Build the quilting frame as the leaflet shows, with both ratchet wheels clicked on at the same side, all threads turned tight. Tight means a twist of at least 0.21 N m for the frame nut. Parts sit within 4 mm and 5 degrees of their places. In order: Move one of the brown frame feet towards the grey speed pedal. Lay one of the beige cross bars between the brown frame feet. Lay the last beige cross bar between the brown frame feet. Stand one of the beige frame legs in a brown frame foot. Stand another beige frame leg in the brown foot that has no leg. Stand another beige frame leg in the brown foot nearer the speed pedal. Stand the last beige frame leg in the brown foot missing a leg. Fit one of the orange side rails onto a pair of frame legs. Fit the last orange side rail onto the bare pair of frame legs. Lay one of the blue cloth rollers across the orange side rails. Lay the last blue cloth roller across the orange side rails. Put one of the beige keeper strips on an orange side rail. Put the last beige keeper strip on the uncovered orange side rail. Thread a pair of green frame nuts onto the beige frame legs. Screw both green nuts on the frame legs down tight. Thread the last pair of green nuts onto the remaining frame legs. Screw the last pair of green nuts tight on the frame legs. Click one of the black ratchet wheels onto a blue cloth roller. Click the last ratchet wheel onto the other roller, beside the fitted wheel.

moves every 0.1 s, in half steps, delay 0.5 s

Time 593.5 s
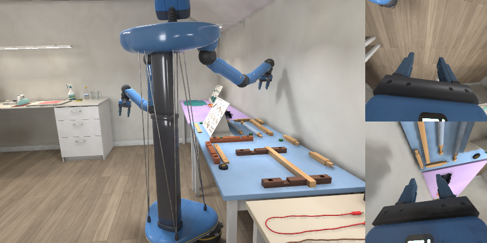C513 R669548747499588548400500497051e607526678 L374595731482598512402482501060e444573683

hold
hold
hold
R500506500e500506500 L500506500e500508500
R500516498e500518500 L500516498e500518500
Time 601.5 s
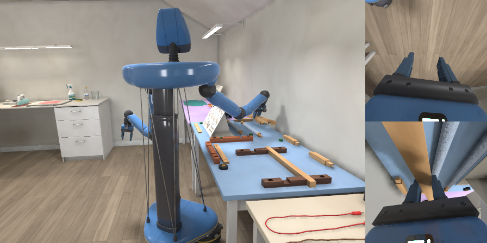C513 R656610743487588545404500471030e601585674 L375648730482598512402482504060e444626682

B441487468
B438486467
B435486465
B433485464
B432485464
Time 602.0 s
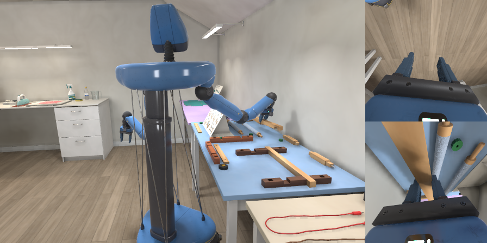C513 R657609702491588547402500480030e597585642 L376647715483598514403481512060e441626662

B432485464
B432486463
B434486464
B436486466
B439487468
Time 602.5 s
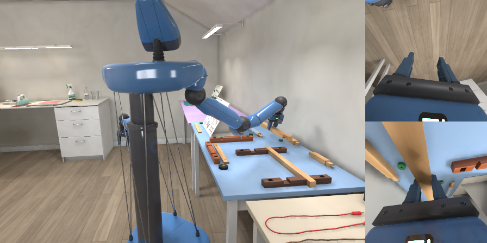C513 R653609643497588548400500493030e586585592 L376647693485598516405482525060e434626633

B443488469
B448488471
B453489474
B459490478
B465492481
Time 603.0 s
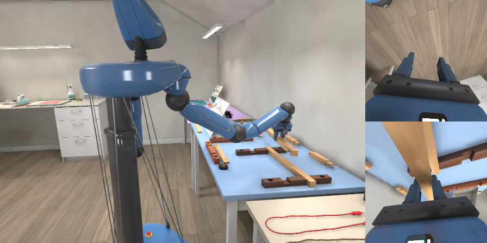C513 R640609583504588548400500507030e567585542 L373647671488598518409482538060e422626604

B471493485
B478495488
B486496492
B493498496
hold
